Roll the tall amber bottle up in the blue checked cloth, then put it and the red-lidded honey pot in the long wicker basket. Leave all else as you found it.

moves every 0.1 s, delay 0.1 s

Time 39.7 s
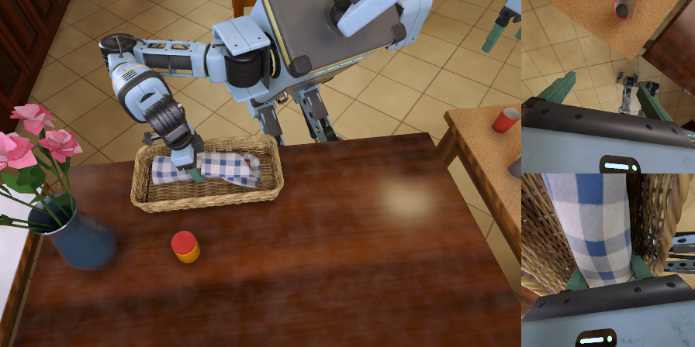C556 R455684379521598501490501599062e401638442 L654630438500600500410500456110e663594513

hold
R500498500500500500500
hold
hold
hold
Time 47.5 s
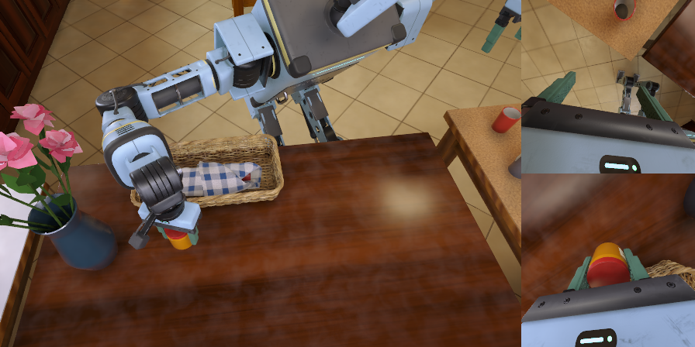C556 R451668326499600494402500521055e413638391 L654630438500600500410500456110e663594513

R491469540500494500500
R489480547501494500500e482494537
R488491551501495499500e482495545
R488499552501495499500e483490554
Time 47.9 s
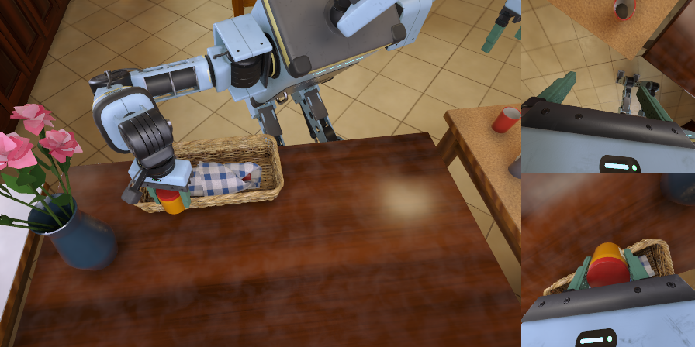C556 R446659345499600494401500513055e406635406 L654630438500600500410500456110e663594513

R487501554501494500500e487479562
R487500555501494500500e493474567
R488500554500495500500e498481568
R488500551500495499500e502494562
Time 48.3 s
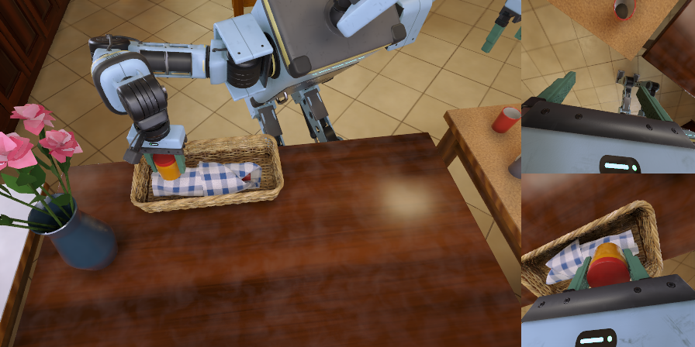C556 R440660368499600494400500505055e402626434 L654630438500600500410500456110e663594513

R490500543501495499500e503503550
R493500532501496500500
R496500517
hold
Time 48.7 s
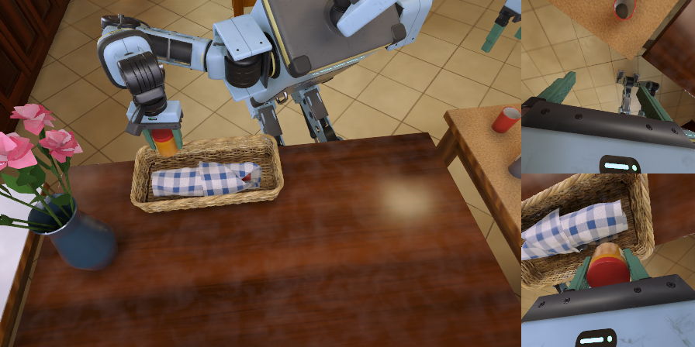C556 R437660382500600494400500499055e403628450 L654630438500600500410500456110e663594513

hold
R500500500
R500501500
R500509500
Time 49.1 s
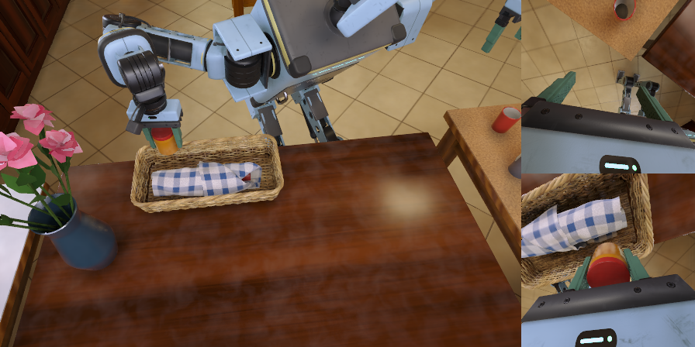C556 R437661382500600494400500499055e403628450 L654630438500600500410500456110e663594513

R500519500
R500526501
R500528500
R500528500
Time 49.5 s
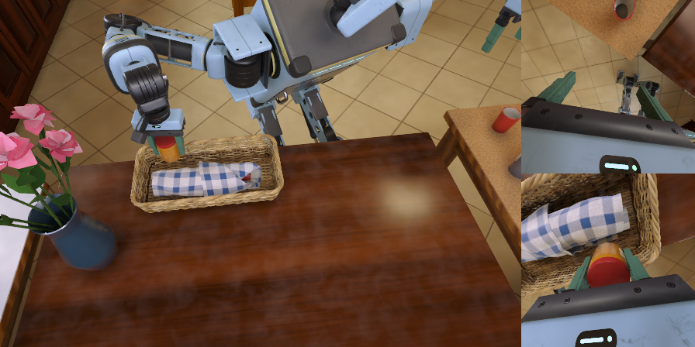C556 R437671382500600495400500499055e403629453 L654630438500600500410500456110e663594513

R500526501e500507504
R500521501
R500515500
R500512500
